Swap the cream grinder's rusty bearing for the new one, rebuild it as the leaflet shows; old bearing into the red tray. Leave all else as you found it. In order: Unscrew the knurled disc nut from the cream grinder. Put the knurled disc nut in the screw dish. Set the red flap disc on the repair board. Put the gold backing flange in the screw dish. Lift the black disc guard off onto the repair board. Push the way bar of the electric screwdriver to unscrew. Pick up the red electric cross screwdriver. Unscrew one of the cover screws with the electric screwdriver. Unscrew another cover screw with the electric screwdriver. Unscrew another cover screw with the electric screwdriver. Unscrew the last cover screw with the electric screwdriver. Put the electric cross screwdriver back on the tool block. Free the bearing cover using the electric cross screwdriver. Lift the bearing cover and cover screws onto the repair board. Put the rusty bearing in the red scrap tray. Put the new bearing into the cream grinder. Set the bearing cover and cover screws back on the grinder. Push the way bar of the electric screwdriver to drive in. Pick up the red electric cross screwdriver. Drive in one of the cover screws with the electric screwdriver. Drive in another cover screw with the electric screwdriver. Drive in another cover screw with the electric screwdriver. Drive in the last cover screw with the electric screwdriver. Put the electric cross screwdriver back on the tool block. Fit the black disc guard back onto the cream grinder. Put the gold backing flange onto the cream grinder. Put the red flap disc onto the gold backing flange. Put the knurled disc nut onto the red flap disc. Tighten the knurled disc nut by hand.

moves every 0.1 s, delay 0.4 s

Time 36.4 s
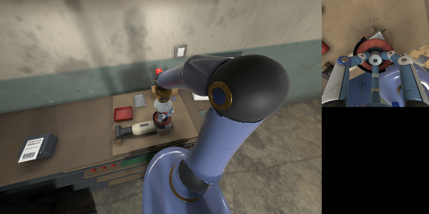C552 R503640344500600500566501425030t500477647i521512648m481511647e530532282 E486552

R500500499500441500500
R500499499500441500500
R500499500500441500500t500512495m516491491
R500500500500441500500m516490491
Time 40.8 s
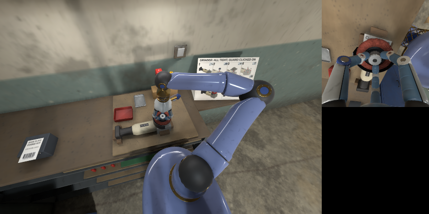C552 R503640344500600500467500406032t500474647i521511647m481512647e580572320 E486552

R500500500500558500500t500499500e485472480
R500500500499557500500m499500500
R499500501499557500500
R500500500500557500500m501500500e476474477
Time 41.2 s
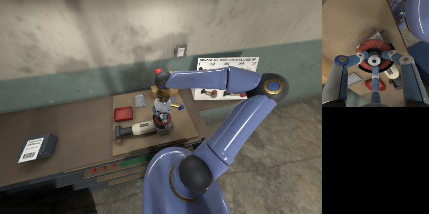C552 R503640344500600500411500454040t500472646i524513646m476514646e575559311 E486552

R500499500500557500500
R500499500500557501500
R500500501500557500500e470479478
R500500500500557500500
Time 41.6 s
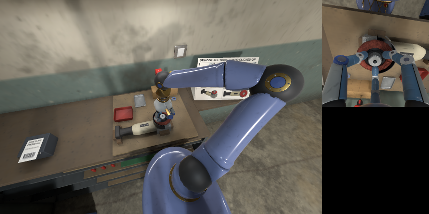C552 R503640344501600500412501547041t500471646i524514647m475514646e565547303 E486552

R500500501500557500500
R500500500500557500500
R500500500500557501500
R501500500500557501500
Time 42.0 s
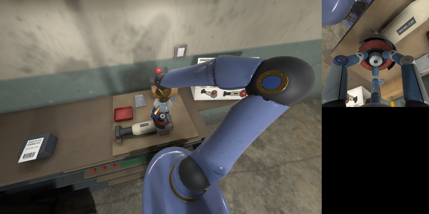C552 R503640344500600500469500595040t500471646i524514647m476514646e551537293 E486552

R501500501500557500500
R500500500500556500500
R500500500500557500500
R500499500500557500500
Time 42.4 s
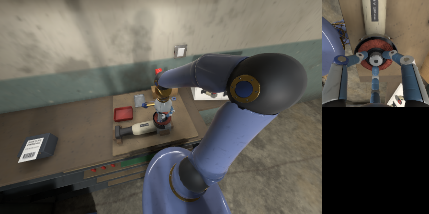C552 R503640344500600500561500579040t500471646i524514647m476514646e536533285 E486552

R500499501500557500500
R500500500500557500500
R500500500500557500500
R500500500500555500500t500502500i497499500m502499500
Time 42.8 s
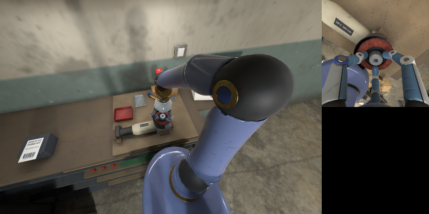C552 R503640344500600500599500517040t500471646i524514647m476514646e531532283 E486552

R500500500500540501500t500504500i495498500m504498500
R500501500500523501500
R500500500500506500500t500504500i495497500m504498500
R500500500500492499500t500504500i495497500m504498500
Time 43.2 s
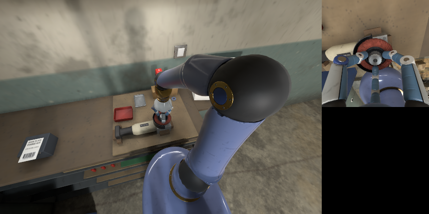C552 R503640344500600500578500437039t500472646i524513647m476514646e530532283 E486552

R500500500500471500500t500499500i500500499m504498500e499499501
R500500500500452500500t500502499i496497498m502498499
R500500500500443500500t500507497i490493495m508495496
R500500500500441500500t500512496i484489492m514492493e504501501
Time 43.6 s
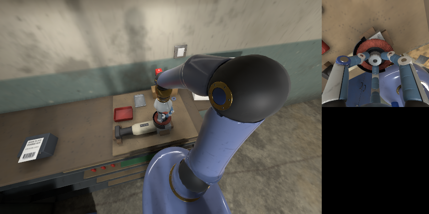C552 R503640345500600500568500427031t500476647i519512647m480512646e530532282 E486552

R500500500500441500500t500513495i483488491m516492492
R499499500501442500500m516493492
R499499500500442500500i484487491e509501503
R499500499500441500500
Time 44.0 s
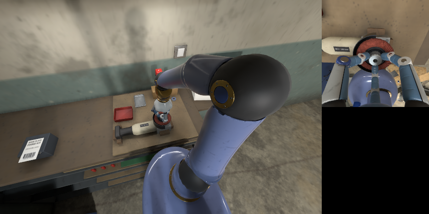C552 R503641344500600500600500497028t500477646i518513647m481509646e531532283 E486552

R499500499500441500500
R499499499500441500500
R499499499500442500500
R499499498500442500500
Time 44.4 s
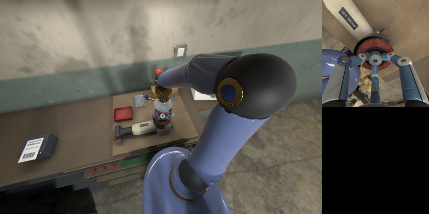C552 R503640345500600500558500582028t500478646i517514647m481510646e535532285 E486552

R499499498500441500500i485485491m516493492
R499499498500441500500
R500499498500442500500
R500499498500442500500
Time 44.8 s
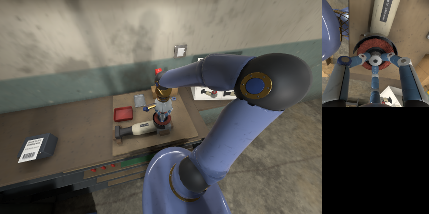C552 R503640345500600500485500599028t500478646i517514647m481510646e548536291 E486552

R500499498500441500500
R500499498500441500500e529528525
R500498497500442500500i486484491m517494492
R500498498500442500500e522530524
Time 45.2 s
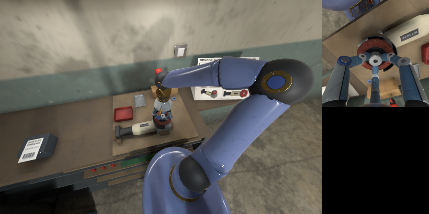C552 R503640345500600500409500542028t500478646i517514646m481510646e563544300 E486552

R500499498500441499500
R501499498501441499500e516531521
R501498498501442500500
R501498498500442500500e511532519
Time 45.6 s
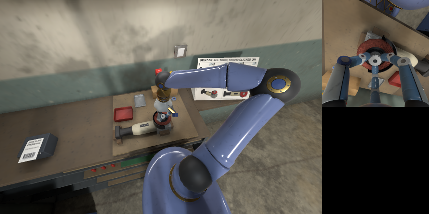C552 R503641345499600500406499467028t500477646i517513647m481510646e574557310 E486552

R501499498500441499500
R501498499500445499500
R501498499500466500500e503518511
R501499499500488500500
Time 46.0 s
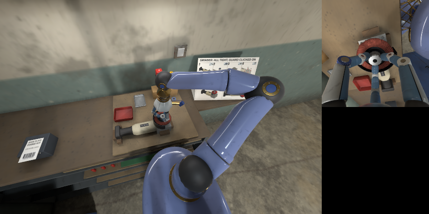C552 R503640345499600500465500406028t500477646i517512647m482510646e580570319 E486552

Ri486486491m514495493
hold
R500500500500500500500
hold
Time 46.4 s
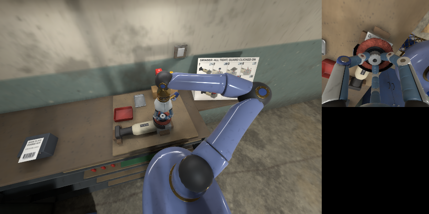C552 R503641344500600500517500401027t500476646i517512647m482510646e582578323 E486552

hold
hold
R501498500500503500500t500512495i487489492m511495495
R501498500500509500500t500505498i495495497m505498498
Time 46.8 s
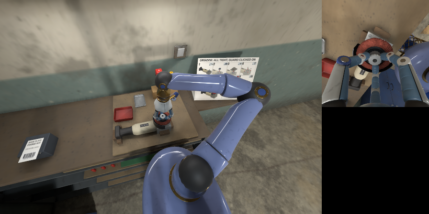C552 R503641345500600500517500401027t500476646i518512647m483510645e581578324 E486552

R501498499500528500500t500499500i500501500m499500500
R501498499499547500500t500499500i501501500m499500500e495476486
R501498499499556500500t500499500i501501500m499500500
R501499500499558500500t500498500i502501500m499500500e491471482
R500500500500558500500t500497500i503502500m498501500
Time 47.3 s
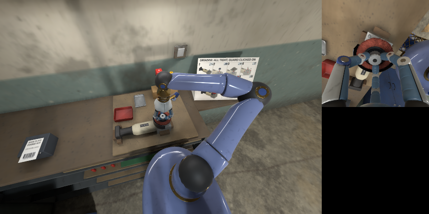C552 R503640344500600500506500400029t500476646i519512647m482511646e581575321 E486552

R500500501500558500500m498500499e486472481
R500500500499558500500t500500499i502501500
R500500500499557501500t500501500
R500499500500557500500t500501500e479473478
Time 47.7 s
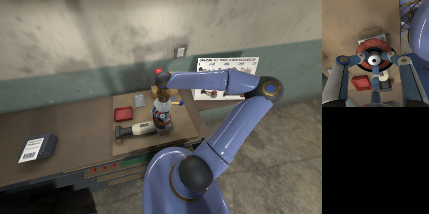C552 R503640344500600500431500428034t500473647i520513647m480513646e577562314 E486552

R500499500500557500500
R500500501500557500500
R500500500499557500500e472477478
R500500500500557501500m501499500
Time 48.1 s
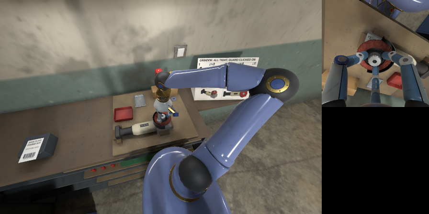C552 R503640344500600500400500506037t500472646i522514647m478513646e568550305 E486552

R501500500500557501500
R501500500500557500500
R500500501500557500500e466487482
R500500501500557500500i501500500m499500500
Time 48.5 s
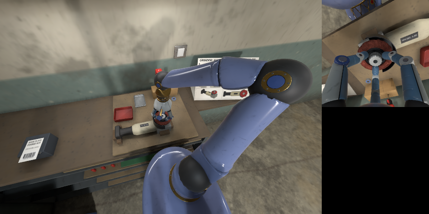C552 R503640344500600500440500580037t500472647i522514647m478513646e555539295 E486552

R500500500499557500500i502501500
R500499500500557500500i502500500m498501501
R500499500500557500500
R500500500500557501500
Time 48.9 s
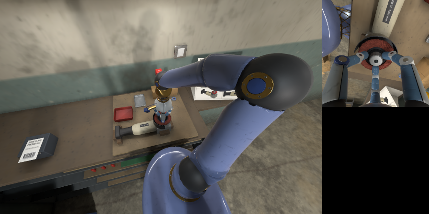C552 R503640344500600500532500595037t500472647i522514647m478513646e540533287 E486552

R500500501500557500500
R500500500500557500500
R500500500500557500500
R500500500500557500500
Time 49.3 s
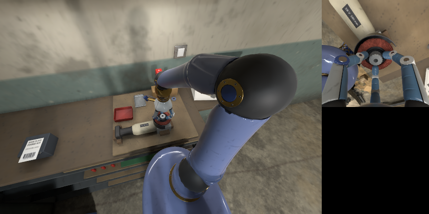C552 R503640344500600500588500547039t500472647i524514647m477513646e532532283 E486552

R500500500500554500500t500503500i497498500m502499500
R500500500500540500500t500505500i495497500m504498500
R500500500500523500500t500505500
R500500500500507500500t500505500i495497500m504498500
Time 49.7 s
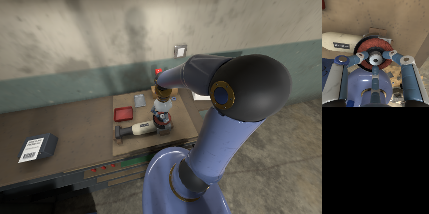C552 R503640345500600500593500464039t500472647i524514647m477514646e530532283 E486552

R500500500500492500500t500500499i497498500m504497500
R500500500500470500500t500499499i499500499m504497500e499500500
R500500500500452500500t500505498i494496497m504498498
R500500500500443500500t500511497i489492494m510496495
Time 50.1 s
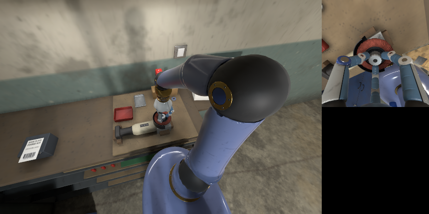C552 R503640345500600500564500423031t500477647i520512647m480512647e530532282 E486552

R501500500500441500500t500515495i483487491m516493492
R501500500500441500500i483487490m516493491e503500501
R500500500501442500500m516493492
R500499500501442500500t500514494i483487491
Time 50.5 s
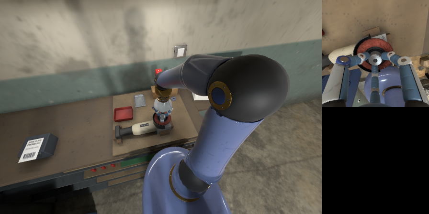C552 R503640344500600500593500464029t500477646i519513647m481510647e531532283 E486552

R500499500500442500500i484487491
R500500500500441500500
R500499500500441500500
R499499499500442500500
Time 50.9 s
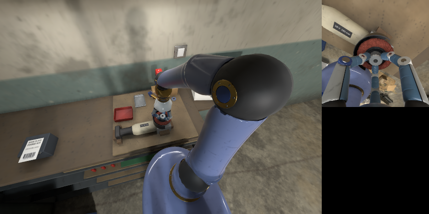C552 R503640345500600500587500549027t500479646i519512647m482510646e532532283 E486552

R499499499500442500500
R499499499500442500500t500512495i484485491
R499499499500441500500
R499499498500441500500e536522523
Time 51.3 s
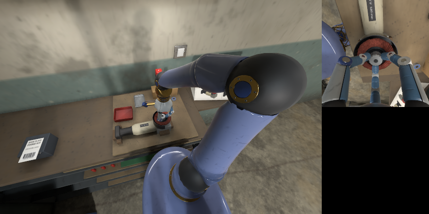C552 R503640344500600500507500600027t500479646i519512647m482510646e544535289 E486552

R499499498500442500500i484485490m517493492
R499499498500442500500
R499499497500441500500e528527524
R500499497500441500500
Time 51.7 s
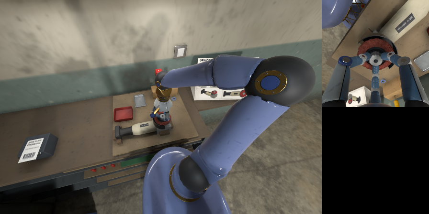C552 R503640345500600500435500576027t500479646i519512647m482510646e560542298 E486552

R500499497500442500500
R500499497500442500500e519531522
R500499497500441500500
R500498497501441500500i486485491m518494491e513531520
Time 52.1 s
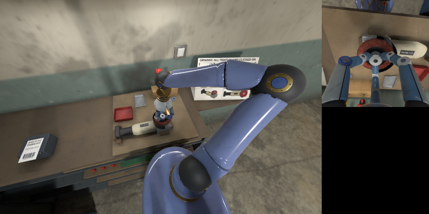C552 R503640345500600500400500499027t500479646i518512647m481510646e572554307 E486552

R501498497501441499500
R501499498500442499500e508531520
R501499498500446499500
R501498498500466500500
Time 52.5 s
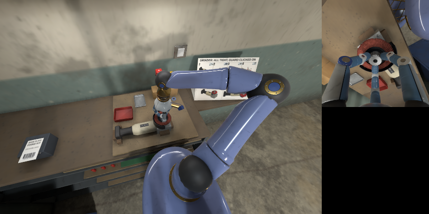C552 R503640345499600500446500416027t500478647i519511647m482510646e579567316 E486552

R501498498500487500500
Rt500514494i484488490m516494492
hold
R500500500500500500500
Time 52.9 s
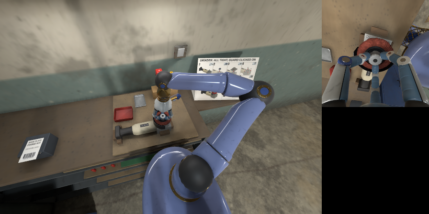C552 R503640345499600500512500401027t500478647i520510647m483510646e582577323 E486552

hold
R501499499
hold
R500500500500500500500
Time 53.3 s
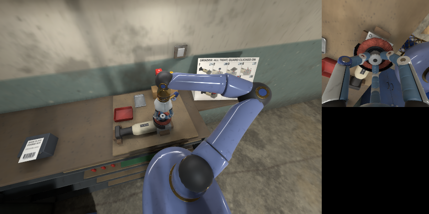C552 R502640345499600501518501402027t500478647i520510647m483510646e582578323 E486552

hold
hold
hold
Ri484488492m514493493
R501498499499503500500t500506498i492494497m507497497
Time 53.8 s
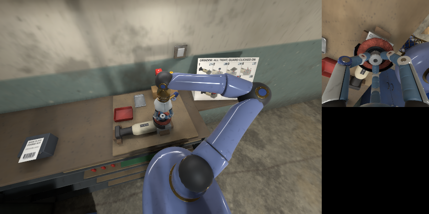C552 R502640345499600501518501402027t500478646i520510647m483511646e582578323 E486552

R501498499499510499500t500499500i500500501m500501500
R501498499499529499500i501501500m499501500
R501498499499547500500t500499500m499501500e495476486
R501499499500556500500t500499499i502502499m498500499
R501500500499557500500t500498499i503502499m497501499e491472482
R500499500499557500500t500497500m497501500
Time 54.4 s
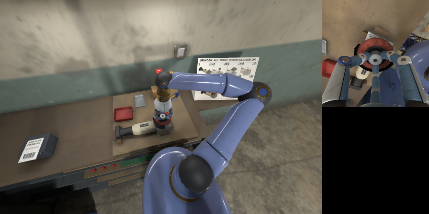C552 R503640345500600500506500400030t500476647i521510648m482512646e581574321 E486552

R500499500500558500500t500497500m497501500e486472480
R500500500500558500500t500499500i501501500
R500500500500557501500
R500500500499557501500i500501500m499500500e479474479
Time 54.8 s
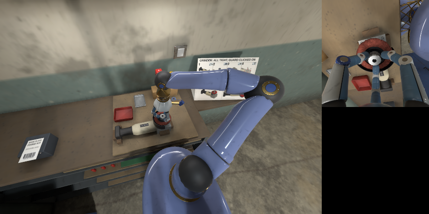C552 R503640345500600500423500436037t500473646i524512646m479514646e576562314 E486552

R500500500499557500500m499500500
R500500501500557500500e473476478
R500499500500557500500
R500499500500557500500
